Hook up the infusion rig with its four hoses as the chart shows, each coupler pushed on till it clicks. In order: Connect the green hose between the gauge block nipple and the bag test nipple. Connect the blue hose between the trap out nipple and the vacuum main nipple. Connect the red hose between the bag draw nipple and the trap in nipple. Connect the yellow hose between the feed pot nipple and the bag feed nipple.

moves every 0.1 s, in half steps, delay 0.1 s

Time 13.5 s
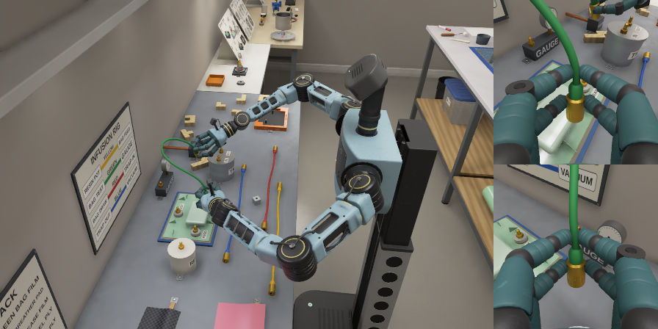C535 R456735600419535453449495586002t519490631i519508632m481515630r481485631e569691653 L469742540466532588592492539002t518510632i519491632m481485630r481515631e539711435

R408522438486538527500 L432512509520458515500
R412522443487540526500 L436514514518458516500
R420526449489540524500 L441514517517456517500e485540554
R425528456492540522500 L448518522514456517500e484540560
R431530461494540521500 L452518524510454518500e482536566
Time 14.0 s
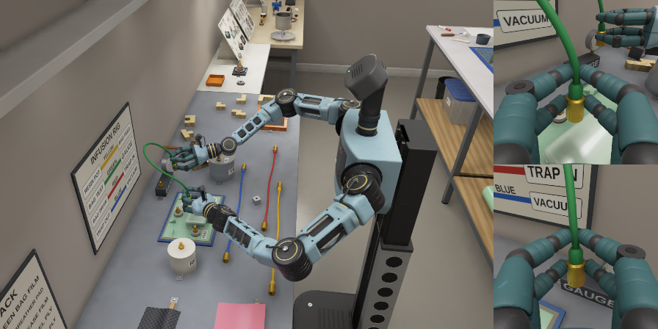C535 R435739588404514475474497597002t519490631i519508632m481515630r481485631e550699635 L453745541438515577577493563002t518510632i519491632m481485630r481515631e537720443

R438528465494538518500 L458518527507456518500
R452524472497534515500 L466514525504462515500
R468518483498528510500 L477510522502470512500
R485512491499518506500 L489504515501482507500
L499500508501490504500
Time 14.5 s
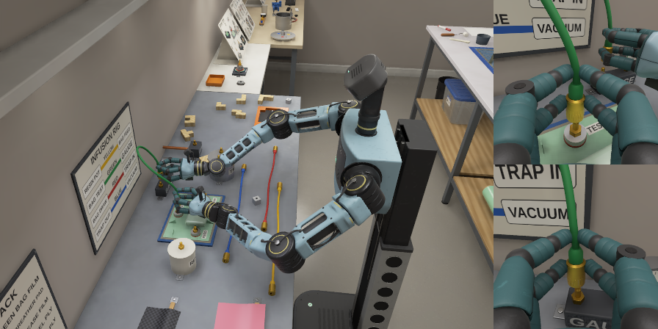C535 R422745581400502501501500600002t519490631i519508632m481515630r481485631e541711611 L443749545416503555555498584002t518510632i519491632m481485630r481515631e534727455

L504498505
hold
hold
hold
hold
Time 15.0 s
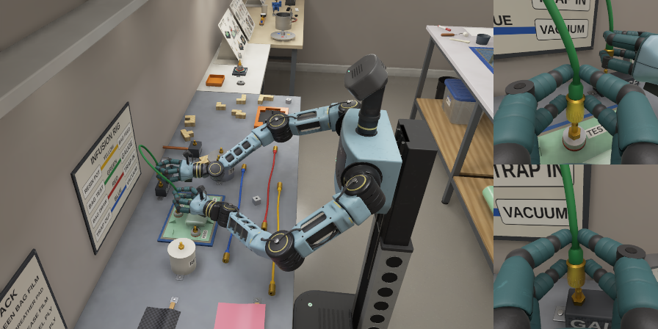C535 R421746581400501503503500600002t519490631i519508632m481515630r481485631e541713607 L443749546415502552552498585002t518510632i519491632m481485630r481515631e534728458

hold
R506496501 L503494503
R507496502
hold
hold
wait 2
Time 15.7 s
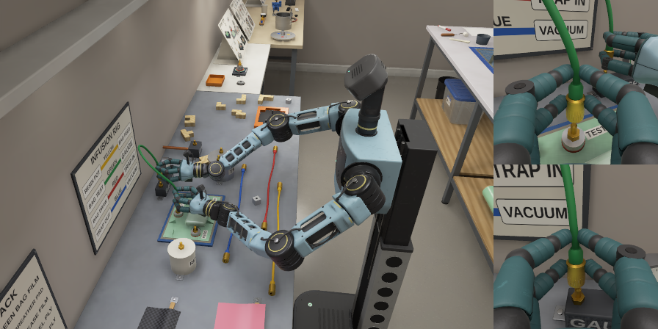C535 R422745581400501503503500600002t519490631i519508632m481515630r481485631e541712608 L443749546415502552552498585002t518510632i519491632m481485630r481515631e534728458

R500500503498500501500e504516489 L501504502501500502500
R499502506497500503500e504520486 L501510502501500504500
R499510506e505524481 L501516502
R503518503e504522479 L500522500
R504522499 L503524500
R504524499 L503526500
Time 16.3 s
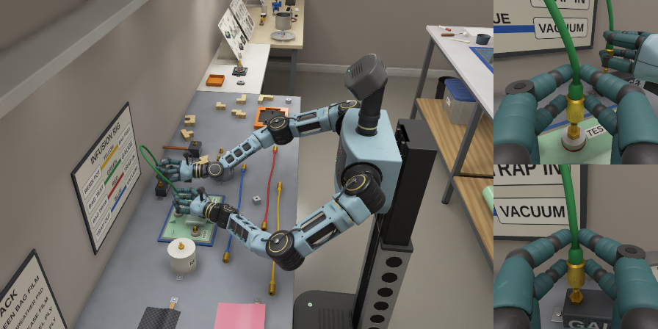C535 R421747582400500503503501600002t519490631i519508632m481515630r481485631e541716606 L442751547415500552552498585002t518510632i519491632m481485630r481515631e535730460

R503526500 L503528500
R506532501 L503530500
R506534501 L503532500
R503538500 L503538500
R500540500 L501540502
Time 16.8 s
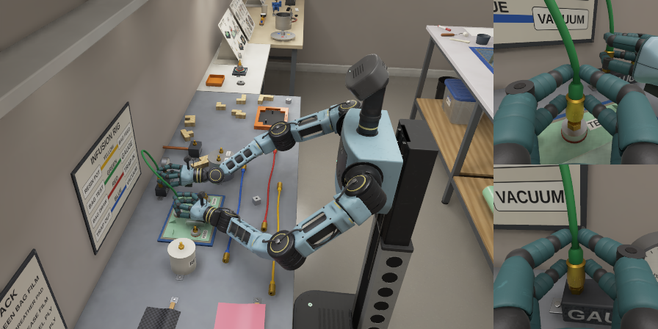C535 R421752582400499503503501600002t519490631i519508632m481515630r481485631e542719600 L442756546415499552552499585002t518510631i519491632m481484631r481515631e535732462

R501538502e514526419 L501540502
R500532500e513520440 L501540502498502494500
Re507514471
R500530500e503508500 L500530500
R498528501e499502524 L500526500
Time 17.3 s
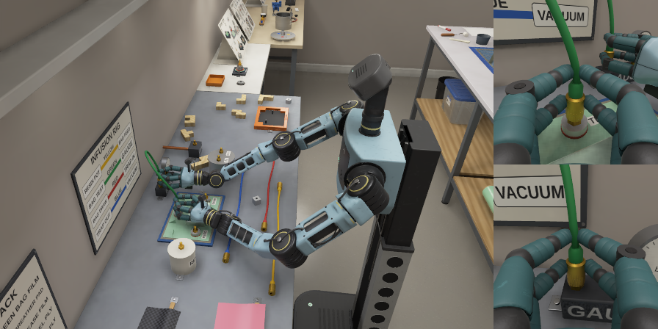C535 R421754582400497503503501600002t519490631i519508632m481515631r481485631e544723588 L442758546415497552552499585002t518510631i519491632m481484631r481515631e535733465

R498520501e494494549 L501516502
R500506500e493490568 L501506502
R500498500e495488563 L501500502
R501494502e498490548 L503494500
R501492502 L503494500
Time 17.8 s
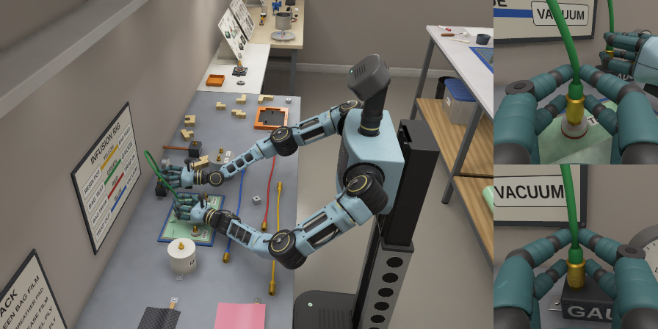C535 R421754582400499503503501600002t519490631i519508632m481515631r481485631e543721597 L442758546415499552552498585002t518510631i519491632m481485630r481515631e535733463

hold
hold
hold
hold
Rt500540467i500450443m500450450r500550450 Lt500460466i500550443m500550451r500450449
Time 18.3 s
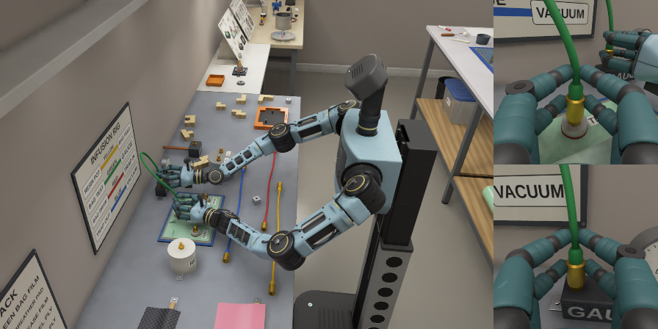C535 R421754582400500503503501600002t519490631i519508632m481515630r481485631e543720601 L442758547415500553553498585002t518510631i519491632m481485630r481515631e536732462

Rt500530478i500458462m500457467r500542467 Lt500470478i500542462m500542467r500457466
Rt500505495i500487490m500484492r500516492 Lt500495494i500513490m500516492r500484491
Rt500486499i500515499m500509500r500491500 Lt500515499i500485499m500492500r500509500
Rt500483501i500520500m500513501r500488501 Lt500518500i500480500m500488500r500513500
Rt500481501i500523501m500514501r500487501 Lt500519502i500478501m500487501r500514501
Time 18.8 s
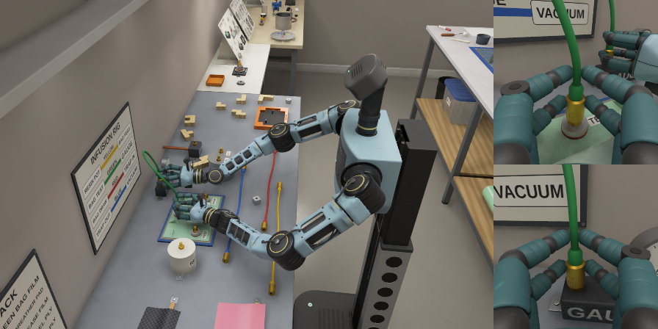C535 R421754582400501503503501600012t519484630i519513630m481518630r481482630e542720601 L442758547415500553553498585012t518516630i519487630m481482630r481518630e536732462

Rt500491501i500512501m500509501r500491501 Lt500508501i500488501m500491501r500509501
R506498501t500499500i500504500m500503500r500497500 Lt500501500i500496500m500497500r500502500
Ri500499500m500499500 Lt500498500i500501500
Rr500501500 Lm500501500
hold
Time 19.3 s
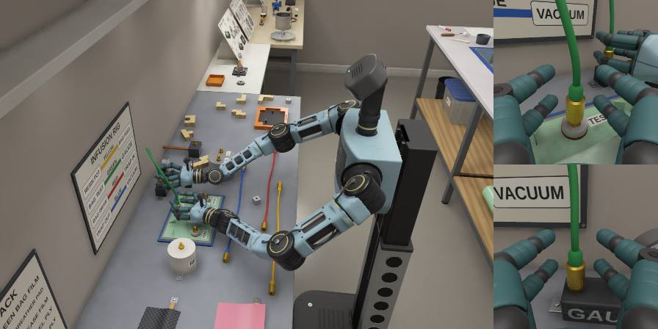C535 R421753582400500503503501600039t519472631i519528631m481528631r481472631e542720601 L442757547415500553553498585039t518528631i519472631m481472631r481528631e536732462

hold
hold
hold
hold
R521494501 L516494492
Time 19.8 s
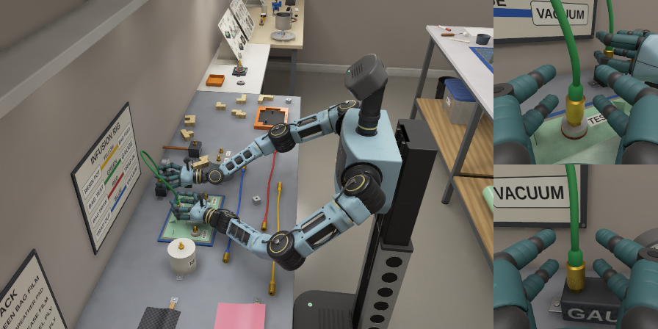C535 R421753582400500503503501600039t519473631i519528631m481527631r481473631e542720601 L442757547415500553553498585038t518527631i519473631m481473631r481528631e536732462

R538488500500498500500 L533490481
R558480502500492497500 L552480465497508497500
R569472503501482494500e523472616 L561472455495516494500
R568466504501472492500 L558466450490526488500
R561466505503462487500 L547466454487534485500
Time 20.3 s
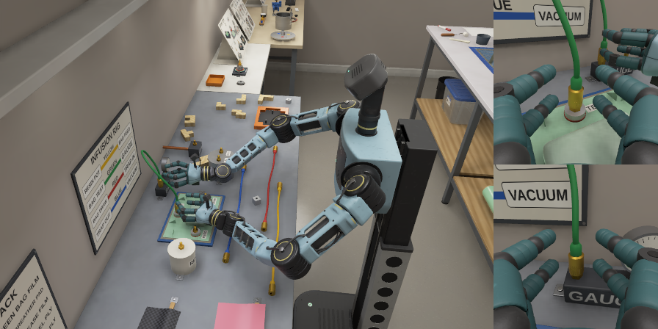C535 R429750582400502498498501600038t519473631i519528631m481527631r481473631e545718615 L450755541418503557557498582038t518527631i519473631m481473631r481527631e538730452

R555470507503456485500 L537468457485538481500
R550472508505454481500 L530472460482540481500
R552474509506454479500 L528474462479538481500
R552474509508456481500 L525474461478538482500
R552476509509456480500 L525476461476536483500
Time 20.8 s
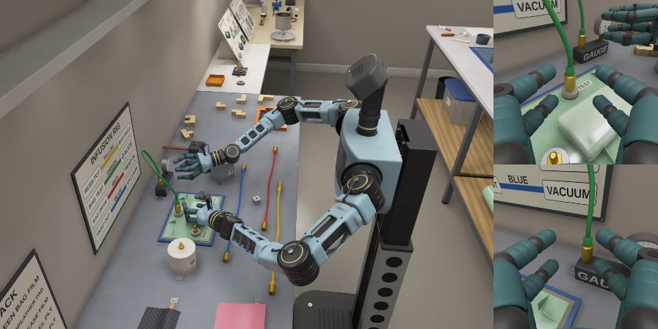C535 R439745582405513471471500596038t519473631i519528631m481527631r481473631e552709635 L457750533434519573574498567038t518527631i519473631m481473631r481527631e540717436

R552478509512456480500 L525478461475534482500
R552480509515458477500 L525482461473532483500
R554482512516458479500 L525484461470532483500e500458487
R556484511518460478500 L525486461470530486500e499466493
R556486511521460478500 L525488461467530485500
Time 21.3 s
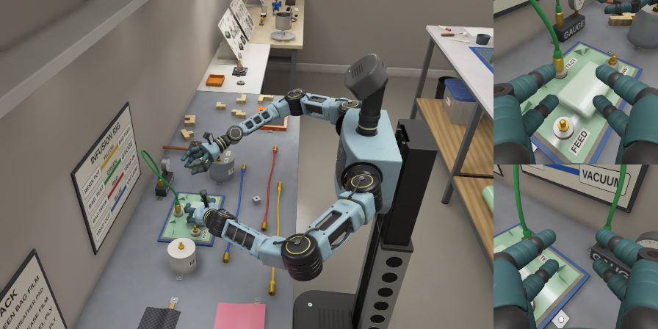C535 R451741584423532445441499581038t519473631i519528631m481527631r481473631e560704645 L463746525459541581589499545038t518527631i519473631m481473631r481527631e541705430

R556488511523462478500 L525488461466528487500
R559492511525462480500 L528492462466526487500
R560496513526464478500 L528494462466524489500
R561498512529464479500 L531496462464522491500
R561500512532468479500 L531500462462520492500
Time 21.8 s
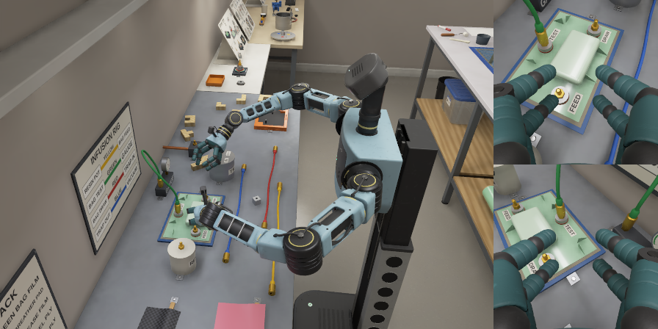C535 R463740586446552434422497562038t519473631i519528631m481527631r481473631e564699649 L469745517479563575596499528038t518527631i519473631m481473631r481527631e541698429

R561502512533468481500 L531502462462518492500
R563506513536470481500 L532504463461518493500
R563510513537472482500 L532506463461516493500
R563514511540474483500 L533508465459514495500
R561516512540476483500 L535510466459514495500
